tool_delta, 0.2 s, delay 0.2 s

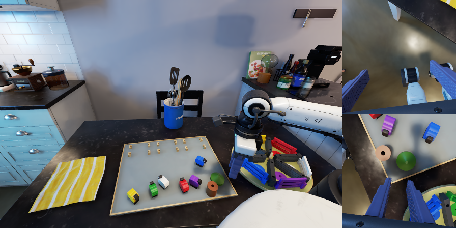R 218 419 318, 1 100 0, 37 0 93, 32. L -362 324 22, 0 100 0, 74 0 67, 128. Base. Head -42 31. Camera 525, 0 51 86, 100 0 0

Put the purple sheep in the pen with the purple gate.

R590468505501501519500 L500500501500500500500 B500500500
